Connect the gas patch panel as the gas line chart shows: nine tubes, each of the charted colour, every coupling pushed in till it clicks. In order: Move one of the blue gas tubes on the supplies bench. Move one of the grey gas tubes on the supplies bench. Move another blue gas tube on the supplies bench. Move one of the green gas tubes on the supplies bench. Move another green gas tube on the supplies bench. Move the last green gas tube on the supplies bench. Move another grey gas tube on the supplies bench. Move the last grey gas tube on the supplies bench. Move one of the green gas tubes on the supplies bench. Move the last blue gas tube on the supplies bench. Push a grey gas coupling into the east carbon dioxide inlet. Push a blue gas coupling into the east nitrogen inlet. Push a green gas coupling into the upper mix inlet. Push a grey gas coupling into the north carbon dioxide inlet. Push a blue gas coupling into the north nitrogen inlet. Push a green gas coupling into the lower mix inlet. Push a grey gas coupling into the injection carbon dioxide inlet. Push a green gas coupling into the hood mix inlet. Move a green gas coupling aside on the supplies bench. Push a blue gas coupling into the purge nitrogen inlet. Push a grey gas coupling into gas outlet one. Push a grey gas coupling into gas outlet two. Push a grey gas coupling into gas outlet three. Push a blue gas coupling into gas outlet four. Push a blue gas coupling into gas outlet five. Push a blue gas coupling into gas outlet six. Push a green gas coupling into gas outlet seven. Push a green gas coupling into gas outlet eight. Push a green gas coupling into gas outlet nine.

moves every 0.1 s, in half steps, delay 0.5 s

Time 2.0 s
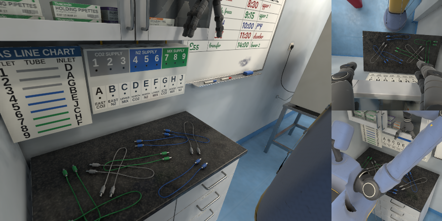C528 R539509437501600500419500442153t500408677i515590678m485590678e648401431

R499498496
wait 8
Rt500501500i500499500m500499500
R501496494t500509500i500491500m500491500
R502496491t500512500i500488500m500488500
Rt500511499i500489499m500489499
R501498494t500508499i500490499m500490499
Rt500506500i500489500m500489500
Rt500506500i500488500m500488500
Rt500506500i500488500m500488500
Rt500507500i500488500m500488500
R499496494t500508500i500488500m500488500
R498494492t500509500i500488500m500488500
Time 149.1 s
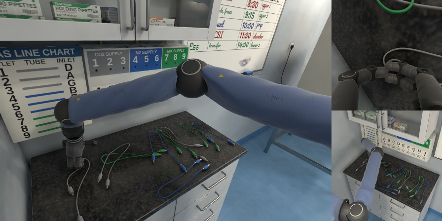C528 R403658402481595526513529405006t500485658i515513659m485513660e524538375

R502498500i500500501m500499499
R502500500i500499500m500498499
R502500500i500498500m500497499
Ri500497500m500496500
Ri500497500m500496500
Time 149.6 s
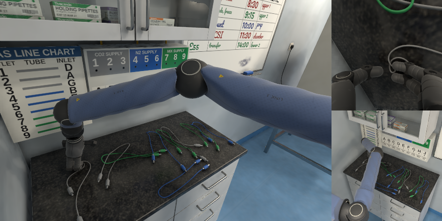C528 R403658402481595526513529405020t500481658i515522660m485523661e523538375

Ri500497500
Ri500497500m500498500
hold
Rm500499500
hold
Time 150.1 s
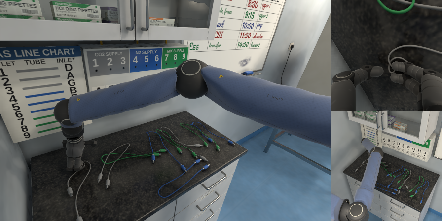C528 R403658402481595526513529405016t500481658i515520660m485519660e523538375

R501490496
R505474493
R509450486
R519426472
R538416468498500498500
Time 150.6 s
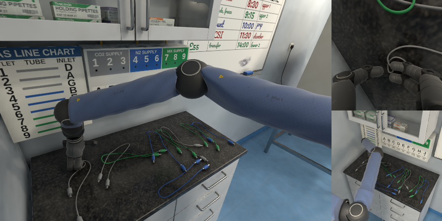C528 R403658402481595526513529405014t500481658i515517660m485517660e523538375

R572420475494494493500i500501500m500501501
R596436490492490489500
R603454505489488488500
R592472512489488488500
R570484512492490489500
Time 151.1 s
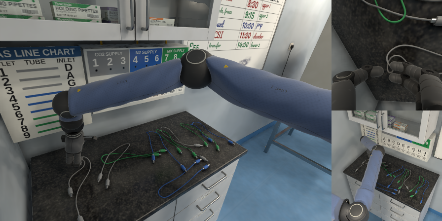C528 R407645398481595526513529405014t500481658i515517660m485517660e528527379

R546490505m500501500
R520494500497498495500
R505496497
R502498498500500498500
hold
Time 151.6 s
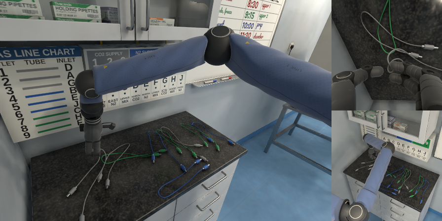C528 R430635399486597518525521405014t500481658i515518660m485517661e545514395

Ri500499499
Rm500500499
R501490496e495500495
R501476494505500503500e501484494
R500460492507500505500
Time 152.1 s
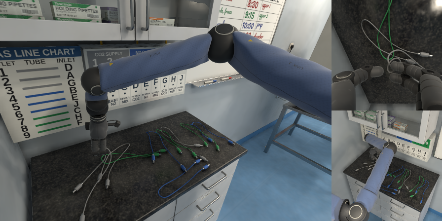C528 R433634400488598517526520405015t500481658i515518660m485518660e547514396

R502450489509498506500
R502446489509498506500m500501501
R504448489509500506500
R502450489509500504500
R500458492507498505500
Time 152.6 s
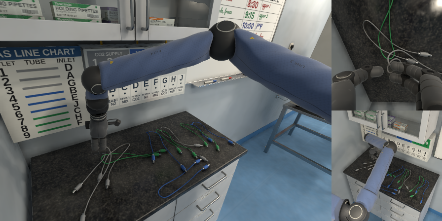C528 R433630399486597520525523406014t500481658i515517660m485517659e548510396

R500470492505498503500
R501482496502500502500
hold
hold
hold
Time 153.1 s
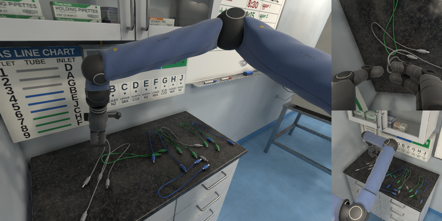C528 R433618398481594527525531408015t500481658i515517660m485518660e552502395

hold
hold
R501496496
Ri500500501
hold
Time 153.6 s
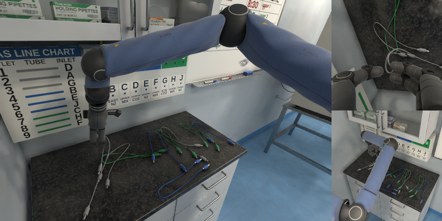C528 R433616397480594528525532409015t500481658i515517660m485518660e552500395

hold
hold
Ri500500499
R491502494500502500500
R469516488500504500500
R448532484500506502500m500499500
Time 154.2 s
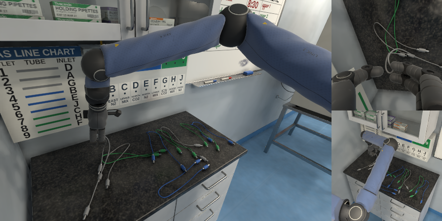C528 R433616397480594528525532409015t500481658i515518661m485518660e552500395

R430544480498508502500i500499500e432550457
R425550481499510504500e427558452
R424554479499510504500e426566448
R427560482499510504500
R427562482501508504500m500501500
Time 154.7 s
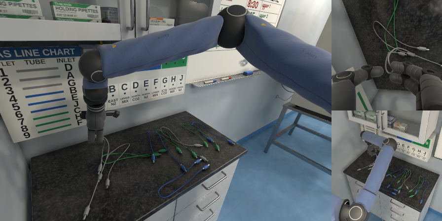C528 R429618396480594528523532408015t500481658i515518660m485518660e546504391

R429564484501508504500i500501500
R432568485501508506500
R438568488501508506500t500493500i500507500m500507500
R449560490501506504500t500485501i500515500m500515500
R458548492501504504500t500481506i500521508m500520508
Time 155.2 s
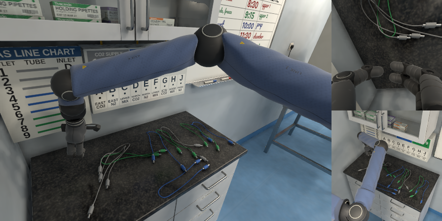C528 R410633392481594527514530406014t500481658i515517660m485517660e528520377

R471536496t500485507m500516507
R481524498i500509505e479558466
R491508498
R499502496500502502500t500499501
R502496498
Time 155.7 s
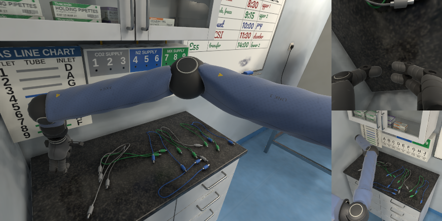C528 R394651388481594527508529405034t500471659i515527660m485527661e515540361

hold
hold
R505480495t500501498i500497496m500497496
R510458488t500512492i500489493m500489493
R518432478t500513493i500488494m500488494
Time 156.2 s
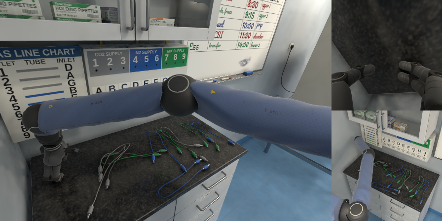C528 R390655388480594528506529405058t500459666i515540667m485539667e513545358

R530424469500496498500t500509495i500490497m500490497
R556432482498474492500i500490499m500490499
R582454502497452486500t500501500i500494500m500494500
R605470523496438480500t500502500i500494499m500495499
R614482538496430478500t500508500i500495499m500495499e581440585
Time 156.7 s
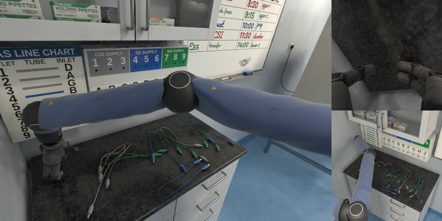C528 R391650387480594528506530405045t500466662i515533662m485533662e516539362

R619488551499426476500t500505500m500496500
R616488560501426477500t500504500m500497500
R613490565506428478500t500503500i500499500e574468562
R611490573508430480500t500499500e574482562
R598492572509436482500t500503498i500497499m500496499e572500561
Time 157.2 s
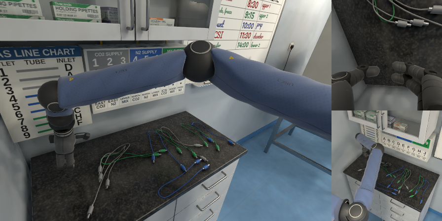C528 R410637387480596521541527413026t500473659i515521660m485521660e533520384

R584490571509444486500t500502500i500499500m500499500e564504552
R565492556508454488500t500504499i500498499m500498499
R547492541507466493500t500500501i500501501m500501501e533500524
R527494521505480495500t500500501e520508516
R512496510504492497500
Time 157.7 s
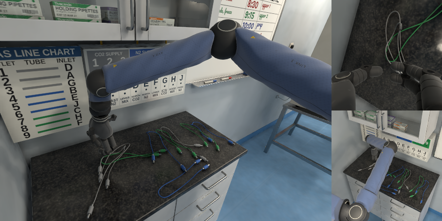C528 R438635404486598515589519458018t500478659i515518660m485518660e555510402

Rm500501500
hold
hold
R506506507498504498500
R515522521491510496500
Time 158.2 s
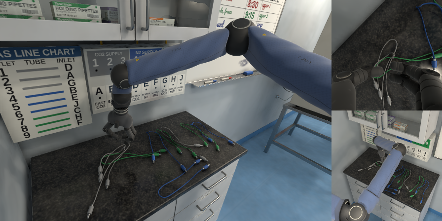C528 R451634416488598517598514489014t500481659i515517660m485517660e564509408

R523546540486516491500
R527566552482518490500
R525576552482518490500
R524580546484516493500
R518570529491512496500
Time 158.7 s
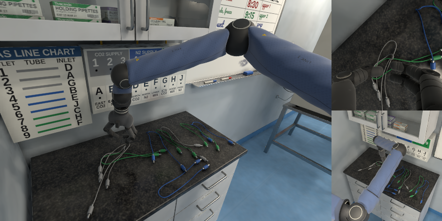C528 R452635418489598516598513487015t500481659i515517660m485517660e564511409

R511556516495508497500e487570505
R505536503498504498500e488558502
R502524500
R502510498
hold
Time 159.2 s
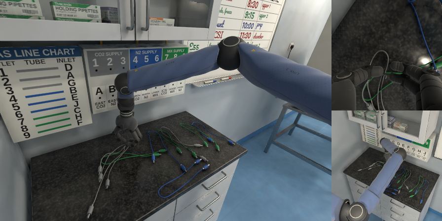C528 R458654431499600502596502471015t500481659i515517660m485517660e561527412

hold
R500502498
R498502498t500504500i500496500m500496500
Rt500505500i500495500
Rm500495500
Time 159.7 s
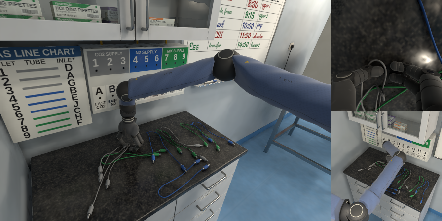C528 R459661432500600500595500469014t500481659i515517660m485517660e560534413

Rt500504500i500496500m500496500
Ri500496501m500496501
Rt500503501i500496501m500496501
Rt500503501i500496501m500496501
Rt500504500i500495500m500495500
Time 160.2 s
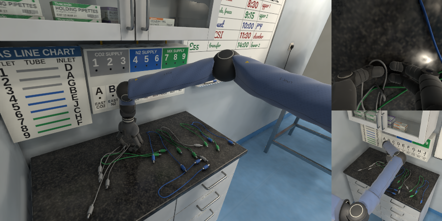C528 R458661432500600500595500469007t500485658i515514660m485514660e560534412

Rt500504500i500495500m500495500
R501502496t500505500i500495500m500495500
Rt500500499i500499500m500499500
Rt500507495i500494496m500494496
Rt500514490i500488492m500488492
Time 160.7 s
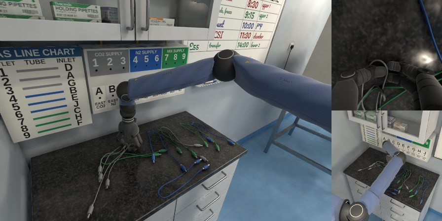C528 R458661432500600500595500469000t500489659i515509660m485509660e560534412

Rt500519488i500485491m500485491
hold
R500494498t500514491
R500490498
R501478496
